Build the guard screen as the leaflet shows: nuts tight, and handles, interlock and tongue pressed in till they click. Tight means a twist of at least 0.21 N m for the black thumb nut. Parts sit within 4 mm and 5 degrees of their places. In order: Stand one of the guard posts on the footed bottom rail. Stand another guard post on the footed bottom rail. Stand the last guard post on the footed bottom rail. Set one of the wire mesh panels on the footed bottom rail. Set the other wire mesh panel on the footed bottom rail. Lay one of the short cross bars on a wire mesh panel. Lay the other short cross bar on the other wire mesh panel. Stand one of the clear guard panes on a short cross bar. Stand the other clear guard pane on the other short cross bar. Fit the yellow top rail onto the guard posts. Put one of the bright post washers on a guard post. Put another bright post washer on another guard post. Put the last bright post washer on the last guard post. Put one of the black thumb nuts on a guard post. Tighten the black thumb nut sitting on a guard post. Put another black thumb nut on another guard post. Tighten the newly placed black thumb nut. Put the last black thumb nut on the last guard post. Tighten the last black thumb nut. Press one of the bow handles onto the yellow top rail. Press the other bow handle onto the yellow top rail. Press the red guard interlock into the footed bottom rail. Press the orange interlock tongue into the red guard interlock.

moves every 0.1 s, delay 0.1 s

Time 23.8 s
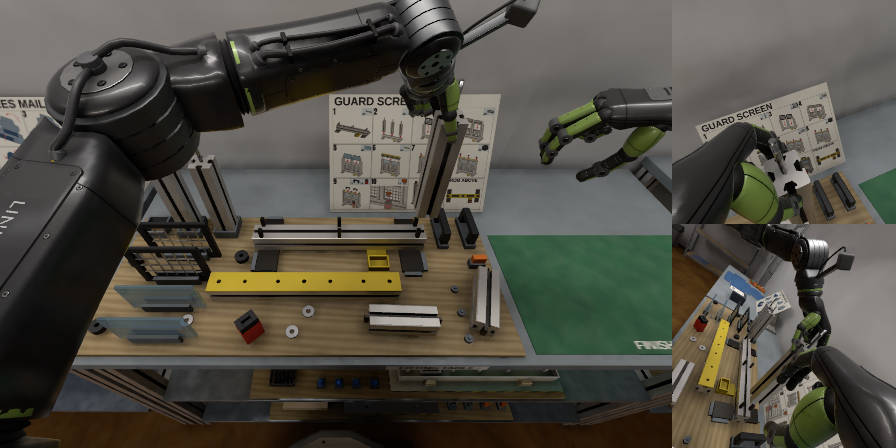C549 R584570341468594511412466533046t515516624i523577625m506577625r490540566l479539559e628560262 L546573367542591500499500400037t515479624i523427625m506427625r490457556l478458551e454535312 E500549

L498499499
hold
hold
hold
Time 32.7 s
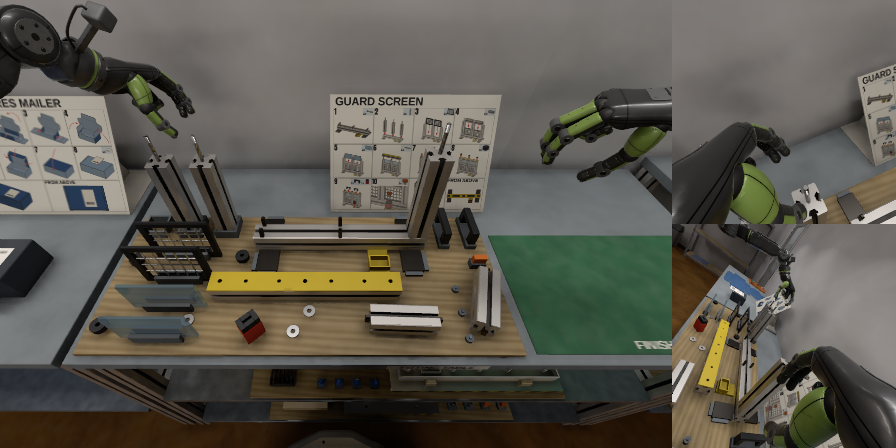C549 R585570341468594511412466533046t515516624i523577625m506577625r490540566l479539559e629561262 L422578382542591500499500400058t515490624i524417625m506417625r490460566l478461560e384547286 E500549

L462522493
L473524493
L485523494
L494520496
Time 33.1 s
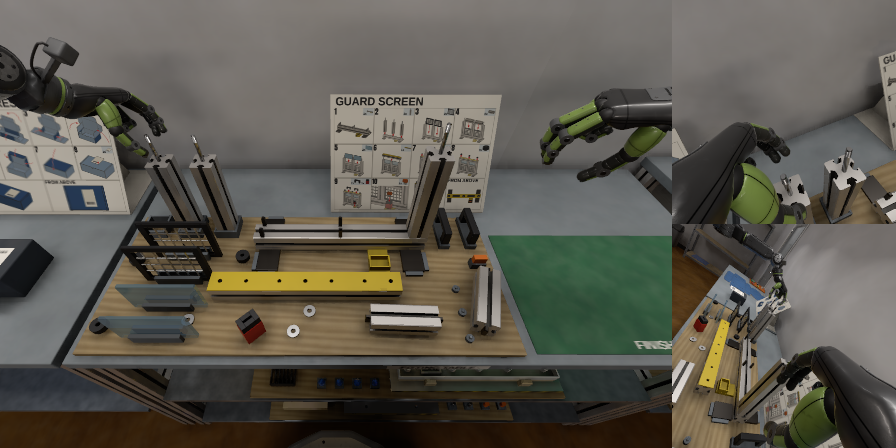C549 R585570341468594511412466533046t515516624i523577625m506577625r490540566l479539559e629560262 L408588380541591499499500400058t515490624i524417625m506417625r490460566l478461560e380552281 E500549

L499511498
hold
hold
hold
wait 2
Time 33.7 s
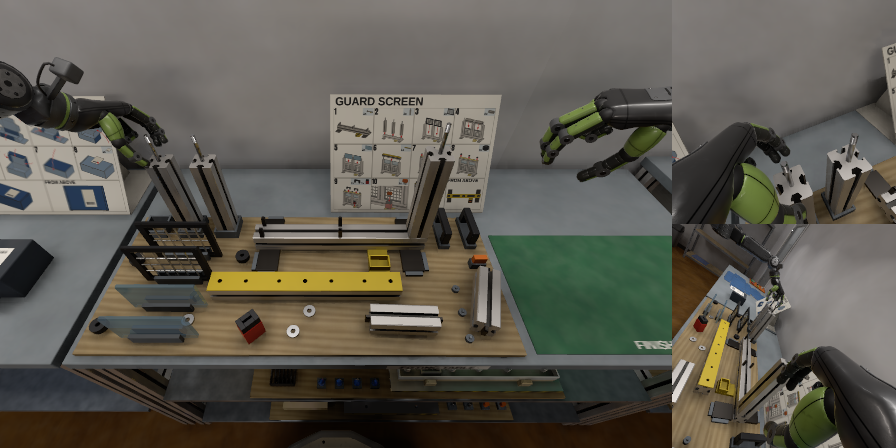C549 R585570341468594511412466533046t515516624i523577625m506577625r490540566l479539559e629561262 L407593379541591499499500400058t515490624i524417625m506417625r490460566l478461560e379554280 E500549

L501499499
hold
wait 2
L500509499
L501519498500499500500
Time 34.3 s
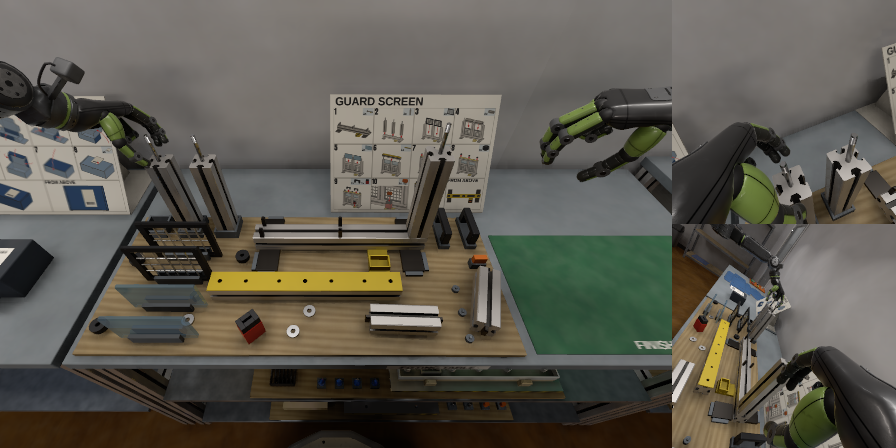C549 R585570341468594511412466533046t515516624i523577625m506577625r490540566l479539559e629560262 L407593379541591500499500400058t515490624i524417625m506417625r490460566l478461560e379555280 E500549

L501522498
L500518499
L500513499
L500509499
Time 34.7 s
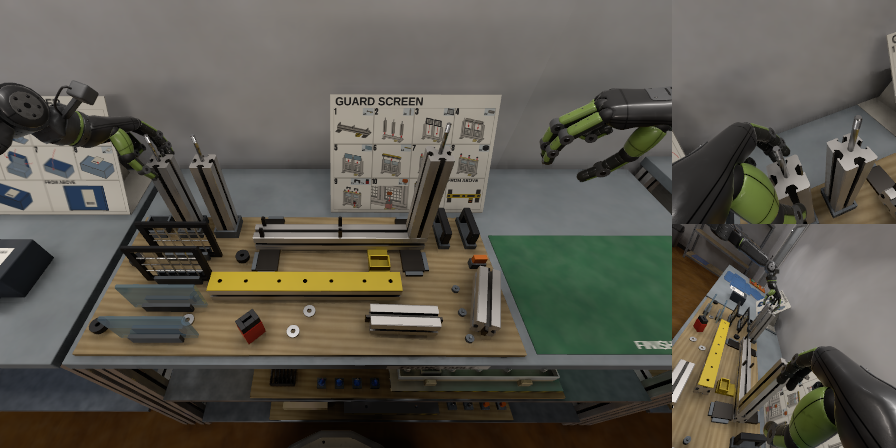C549 R585570341468594511412466533046t515516624i523577625m506577625r490540566l479539559e629561262 L407601379541591500499500400058t515490624i524417625m506417625r490460566l478461560e379557280 E500549

hold
hold
L500499498
Lt500488500i500512500m500511500
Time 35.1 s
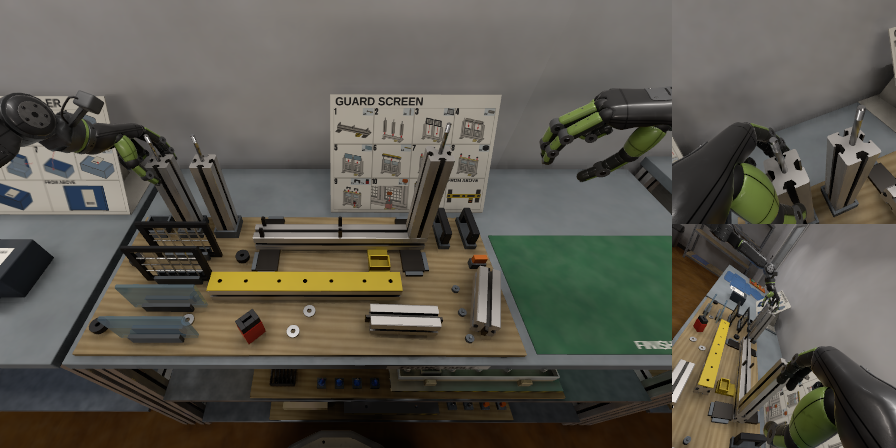C549 R585570341468594511412466533046t515516624i523577625m506577625r490540566l479539559e629561262 L407604379541591500499500400058t515490624i524417625m506417625r490460566l478461560e379558279 E500549

hold
Lt500488500i500512500m500511500
Lt500501500i500499500m500499500
L500499499t501491498i499503499m500502499r500500498l501499498
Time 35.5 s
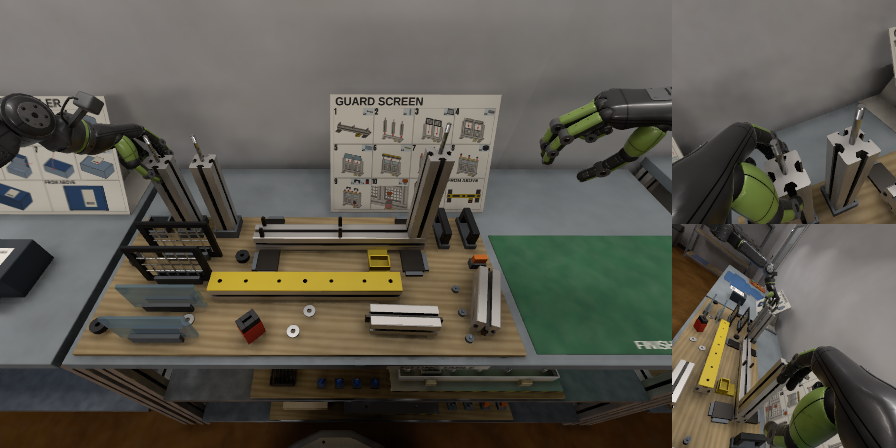C549 R585570341468594511412466533046t515516624i523577625m506577625r490540566l479539559e629560262 L407604379541591500499500400041t515482625i524426626m506426625r490460566l478461560e379558279 E500549

Lt502480495i499507498m500507497r500500497l501500497
Lt502476494i498512498m500511497l501500497
Lt502479495m500511497r500500497l501500497
Lt503477494i499515497m500514496r500500497
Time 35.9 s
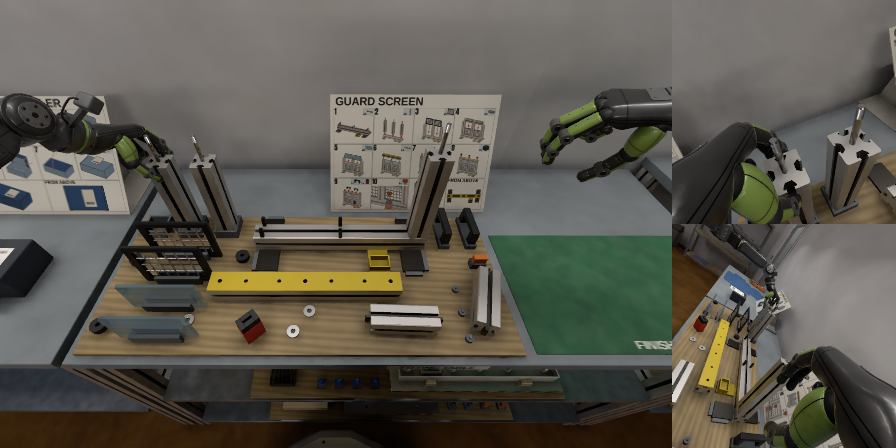C549 R585570341468594511412466533046t515516624i523577625m506577625r490540566l479539559e629561262 L407604379541591500499500400038t514479624i523426625m506426625r490460563l479461557e379558279 E500549

Lt502480496i499513498m500512497l500500498
Lt502484497i499510498m500509498r500500497l500500498
Lm499509498l500500498
Lr500499497l500499498
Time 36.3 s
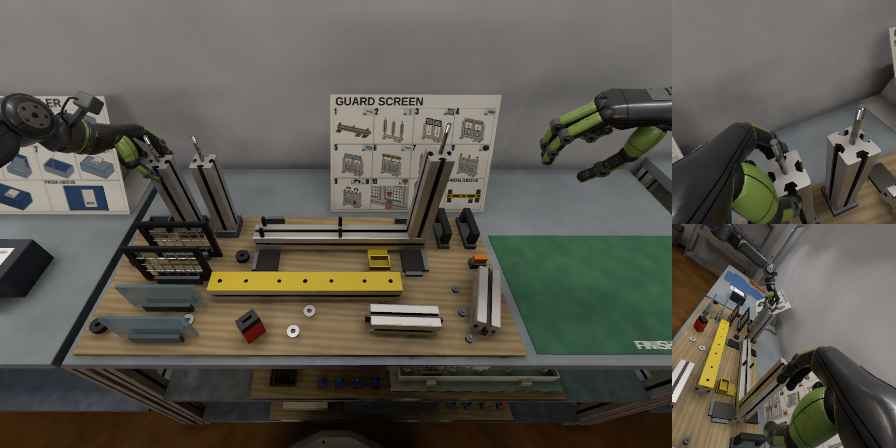C549 R585570341468594511412466533046t515516624i523577625m506577625r490540566l479539559e629560262 L407604379541591500499500400038t515480624i524427625m506427625r490460559l479461554e379558279 E500549

L500494499l500499498
L500485499e501492503
L500471498t503481496r500499498l500499499e499486499
L499459494t503478495i499511498m500510497l500499499
